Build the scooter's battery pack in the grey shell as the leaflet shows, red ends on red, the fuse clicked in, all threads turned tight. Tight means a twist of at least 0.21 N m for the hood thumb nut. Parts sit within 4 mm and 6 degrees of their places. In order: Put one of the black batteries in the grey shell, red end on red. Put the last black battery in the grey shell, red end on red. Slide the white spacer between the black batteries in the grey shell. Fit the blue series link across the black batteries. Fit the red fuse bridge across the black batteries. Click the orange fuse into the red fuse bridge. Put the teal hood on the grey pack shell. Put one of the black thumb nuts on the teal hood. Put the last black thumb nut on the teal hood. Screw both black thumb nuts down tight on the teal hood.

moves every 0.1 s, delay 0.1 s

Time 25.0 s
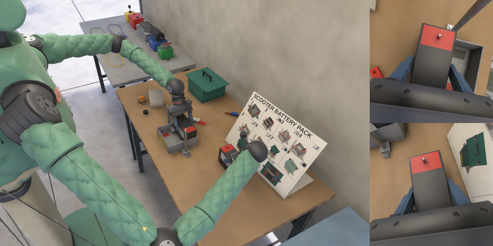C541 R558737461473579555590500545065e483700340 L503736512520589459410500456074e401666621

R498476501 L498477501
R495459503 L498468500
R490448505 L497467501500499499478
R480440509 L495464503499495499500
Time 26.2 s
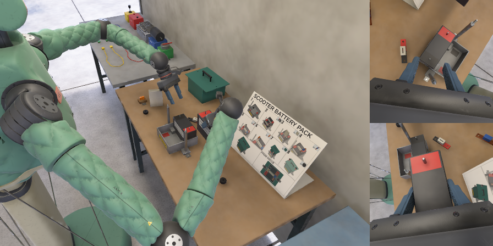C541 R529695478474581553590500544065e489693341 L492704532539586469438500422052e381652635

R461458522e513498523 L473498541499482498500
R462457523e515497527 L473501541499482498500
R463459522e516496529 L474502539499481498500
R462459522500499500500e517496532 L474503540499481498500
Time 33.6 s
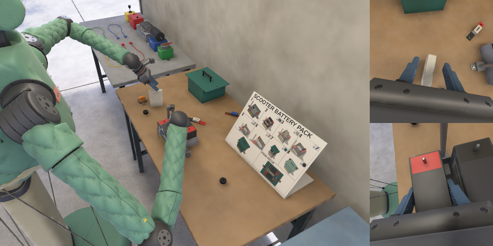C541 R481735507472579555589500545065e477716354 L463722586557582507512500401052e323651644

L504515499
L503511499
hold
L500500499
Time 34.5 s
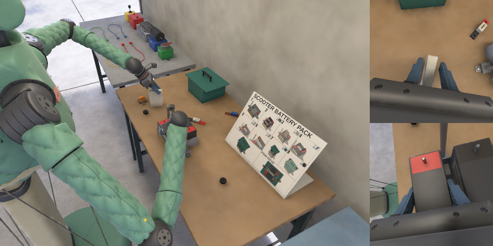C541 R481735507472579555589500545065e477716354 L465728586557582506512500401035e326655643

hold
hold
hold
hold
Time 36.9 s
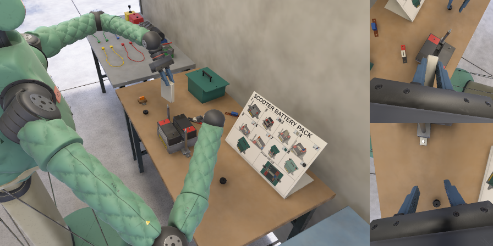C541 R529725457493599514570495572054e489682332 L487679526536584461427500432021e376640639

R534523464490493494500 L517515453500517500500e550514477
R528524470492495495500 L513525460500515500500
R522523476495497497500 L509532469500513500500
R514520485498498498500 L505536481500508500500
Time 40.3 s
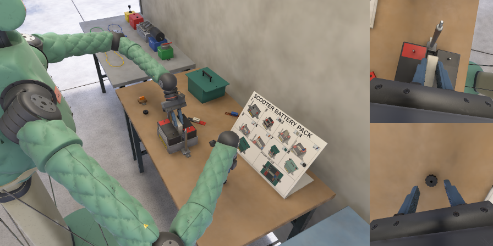C541 R546742439500600500562500579054e487680327 L496721502523586455411501455021e401664623

L497500504496500497500
L497502504496500498500
L498503503497500499500
L498503502
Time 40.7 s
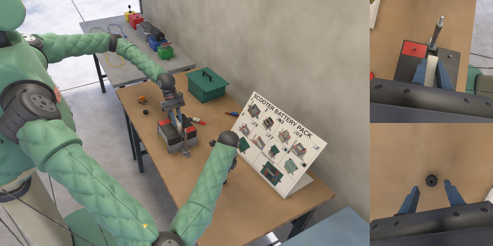C541 R546742439500600500562500579054e487680327 L495722504526582449411501455021e396666624

L498504500
L498505500
L498505500
L498505501
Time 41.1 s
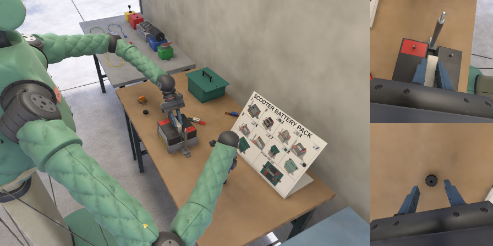C541 R546742439500600500562500579054e487680327 L495724504526582449411501455021e395668625

L499504501e504501498
L499504500
L499504500
L498506500
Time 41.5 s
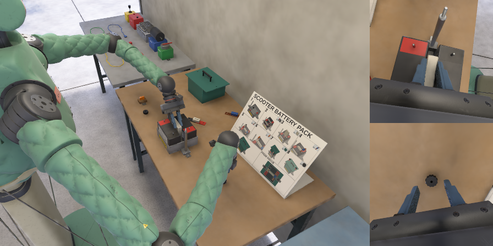C541 R546742439500600500562500579054e487680327 L495726504526582449411501455021e395668625

L499499500
hold
hold
hold
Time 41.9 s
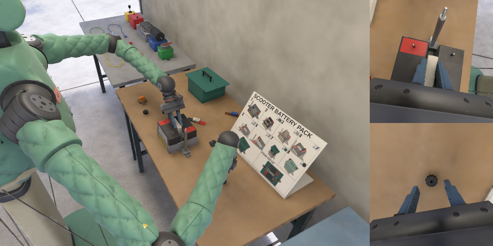C541 R546742439500600500562500579054e487680327 L495726504526582449411501455021e395668624

hold
hold
L498499500500500499515
hold
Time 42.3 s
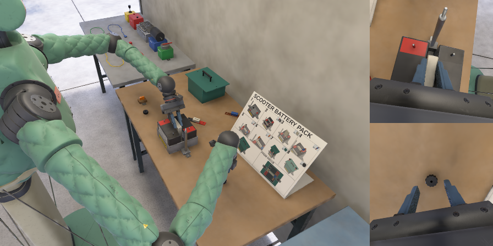C541 R546742439500600500562500579054e487680327 L495726504526582449411501455021e395668624

hold
hold
hold
L498490500
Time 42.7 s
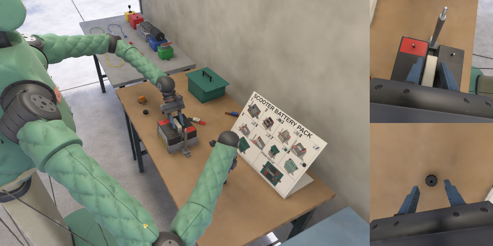C541 R546742439500600500562500579054e487680327 L495727504527582449411501455036e395668624

L499480501500500500526
L504475503500497500500
L510477507500493500500
L518482512500487500500
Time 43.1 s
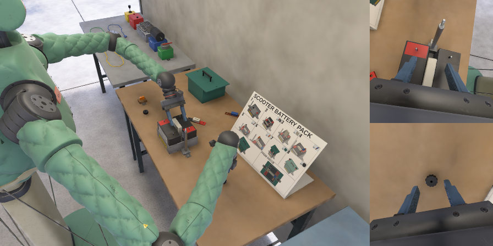C541 R546742439500600500562500579054e487680327 L496719505528582450412501453062e395666625

L525487517500481500500
L531492520500476500500e510501494
L536495524500471500500e513502492
L539498526500469500500
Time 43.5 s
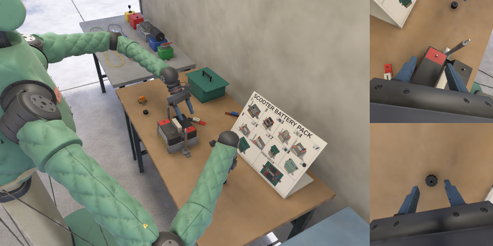C541 R546742439500600500562500579054e487680327 L508715512541582460429501429062e397664625

L539500526500469500500
L539502527501468500500
L537502527501469500500
L538503527500468500500e525510480
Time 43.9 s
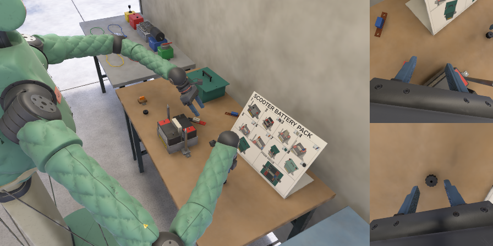C541 R546742439500600500562500579054e487680327 L523715521553582479462500408062e402667620

L536504527500469499500
L536505528501468499500
L535505527501468500500
L535506526500469500500
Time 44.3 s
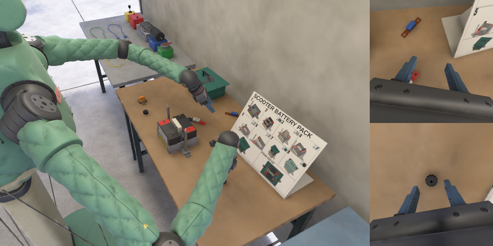C541 R546742439500600500562500579054e487680327 L541718534556582507512500401062e412671612

L535507527500468500500e535507466
L533509526501468500500e535505464
L532509526501468500500
L531513525501469500500
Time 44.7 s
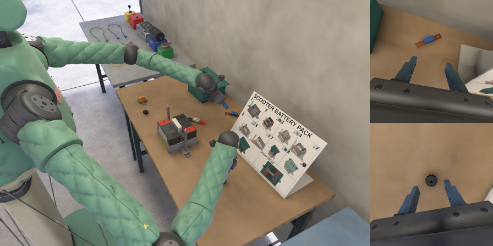C541 R546742439500600500562500579054e487680327 L556722544547583531555500416062e424674600

L530515524500469500500
L524517520500472500500e536496456
L519517517501476500500e535489459
L516517514501482500500e528494462
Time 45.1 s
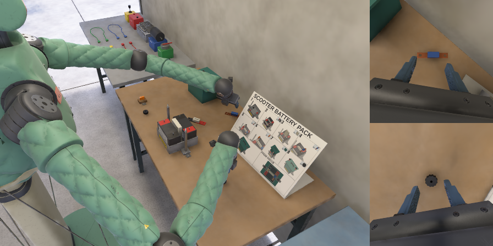C541 R546742439500600500562500579054e487680327 L569729553530583548585500447062e437675585

L512519510500488500500e522503464
L508520507500493499500
L504520504
L501515502
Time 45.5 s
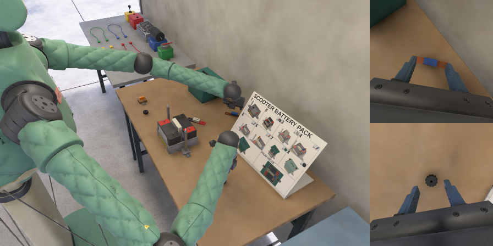C541 R546742439500600500562500579054e487680327 L574736557522583552592501461062e444674574

L499505501
hold
hold
L500506502e508497487
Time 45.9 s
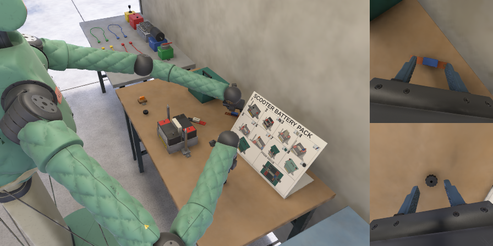C541 R546742439500600500562500579054e487680327 L575741558522582552592500461062e444675573

L501513504e509495486
L501516506e509499484
L500517506
L500515505
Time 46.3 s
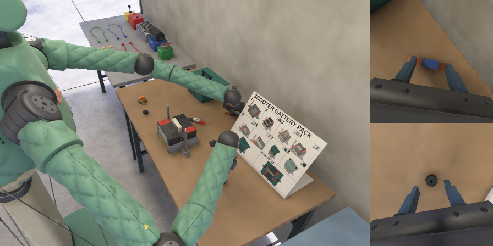C541 R546742439500600500562500579054e487680327 L576746559522582552592500461062e445674572

L499511504
L499505502
hold
hold
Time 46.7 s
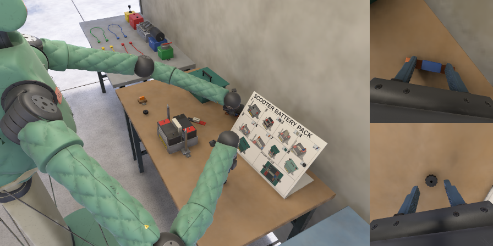C541 R546742439500600500562500579054e487680327 L576751561522582552592500461062e445676570

L498498499499501500460
L498498500499500500460
L498498501500500500460
L499498500500500500460
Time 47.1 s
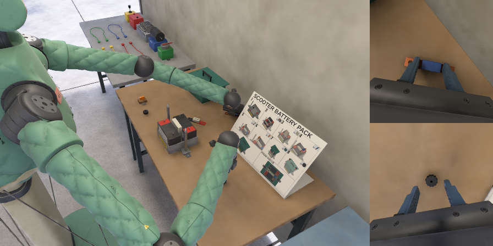C541 R546742439500600500562500579054e487680327 L576751561522583552592500461040e445676570

L499498500500500500490
L498498500500500500490
L498498500500500500490
hold
hold
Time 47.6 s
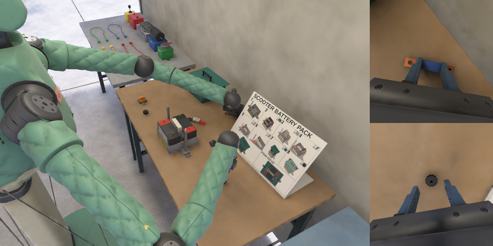C541 R546742439500600500562500579054e487680327 L576751560522583552592500461039e445676570

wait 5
L496488499500501500500
L494479497500503500500
L491475494500508500500
L487478490500514500500
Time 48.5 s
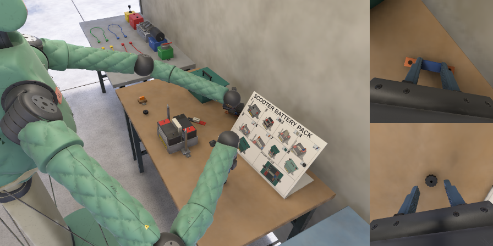C541 R546742439500600500562500579054e487680327 L575747560523583551591500459039e444674573

L482477484500521500500
L477477479500525500500
L472478476500528500500
L469479473499531500500
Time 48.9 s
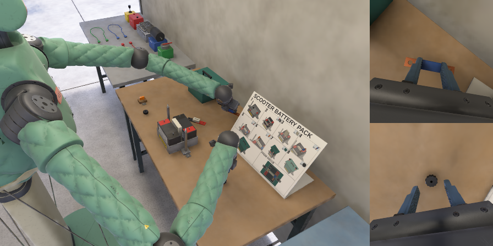C541 R546742439500600500562500579054e487680327 L569738553536582544577500436039e437671587

L469481472499531500500
L468481471500531500500
L468483471500531500500e481489523
L467483470499532501500e481486523
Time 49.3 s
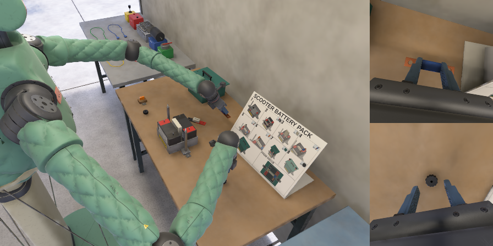C541 R546742439500600500562500579054e487680327 L556731542551582524542500409039e425668602

L466483470499532501500
L465485471500530500500
L464484469500531500500
L464484469499531500500e489485513
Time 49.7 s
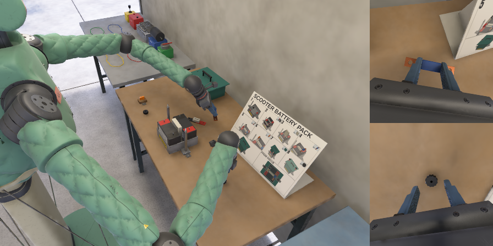C541 R546742439500600500562500579054e487680327 L544725531556583502503501400039e416662613

L464485470499532500500
L463486470500532501500
L462487469500531501500
L461487469499532500500
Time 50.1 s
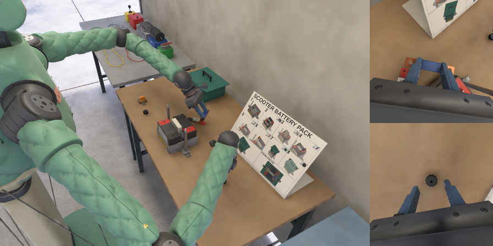C541 R546742439500600500562500579054e487680327 L527719517550583475455501411039e410655619

L462489472499530500500e498489504
L464491473499528500500e501492501
L468493477500525500500e504496498
L473496481500520501500e505499497
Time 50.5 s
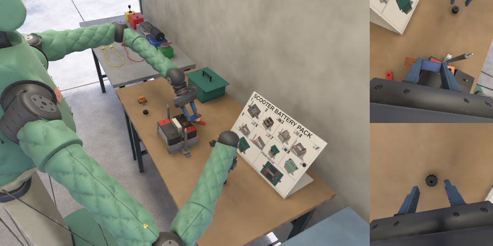C541 R546742439500600500562500579054e487680327 L511715505535583456422501438039e408650622

L474502482500512501500
L476507483500506500500
L482514488
L491516494
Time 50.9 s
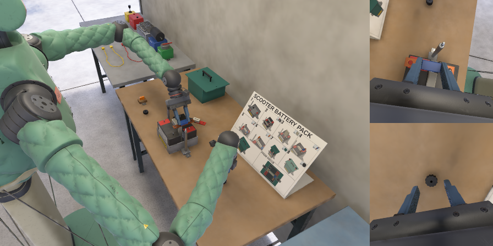C541 R546742439500600500562500579054e487680327 L502715498526583451411500454039e408650622

L497511499
hold
hold
hold
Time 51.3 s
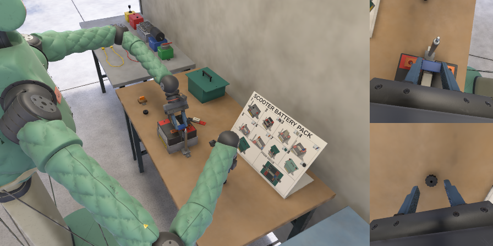C541 R546742439500600500562500579054e487680327 L499721496525583450411500455039e408654621

L498499500
L498501500
L498503500
L499504500
L499505500
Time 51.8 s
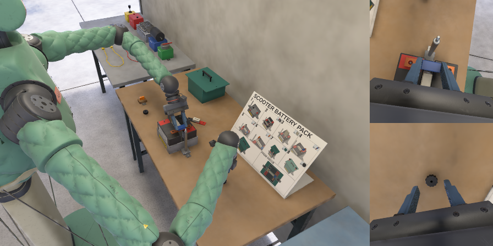C541 R546742439500600500562500579054e487680327 L499722496525583450411500455039e408654621

L499505500
L498504500
L498504500
L498504500
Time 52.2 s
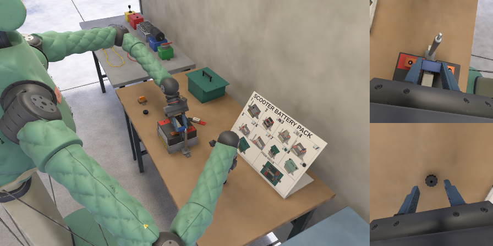C541 R546742439500600500562500579054e487680327 L499724496525583450411500455039e408656621

L498504500
L498504500
L499505500
L499506501e505501496
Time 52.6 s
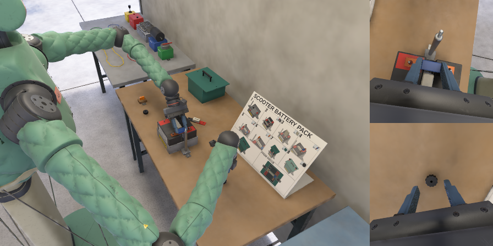C541 R546742439500600500562500579054e487680327 L499726496525583450411500455039e408657620

L499499500500500500500e503501498
Le502504498
hold
L498499501
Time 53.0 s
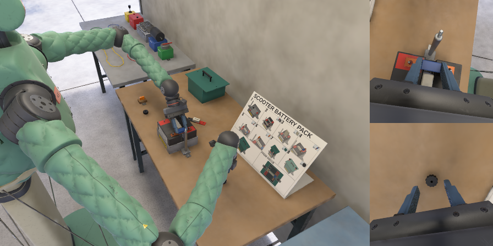C541 R546742439500600500562500579054e487680327 L499726495525583450411500455039e408657620

hold
hold
L498499500501500500511
hold
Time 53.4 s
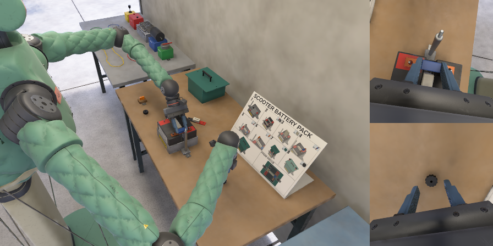C541 R546742439500600500562500579054e487680327 L499726496525583450411500455039e407657620

hold
hold
L499498501500500500500
L498492501
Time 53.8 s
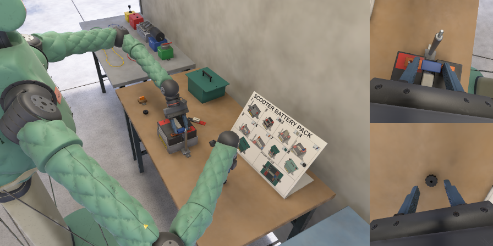C541 R546742439500600500562500579054e487680327 L499726496525583450411500455050e408657620

L498482500500500500512
L499477501500498500500
L501478504501494500500
L504482509501488501500
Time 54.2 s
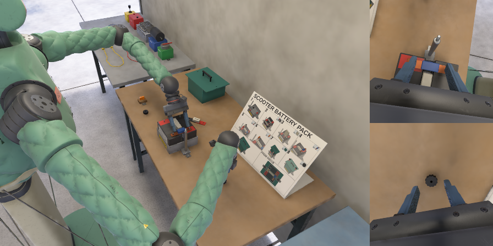C541 R546742439500600500562500579054e487680327 L499721496525583451411500454062e408654621

L506486513502482501500
L507491519502477502500
L510494524503474502500
L511497526503472503500e502500499
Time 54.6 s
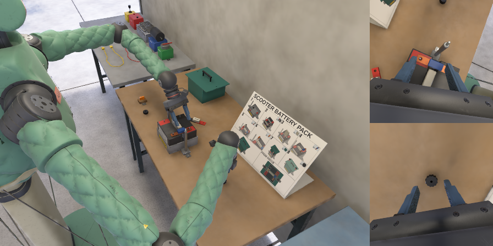C541 R546742439500600500562500579054e487680327 L501716500533585458422500438062e406652622

L511499526502471503500e504502497
L510501527502470503500e504505496
L510503527502471503500e505508495
L509503526501471503500e507507494
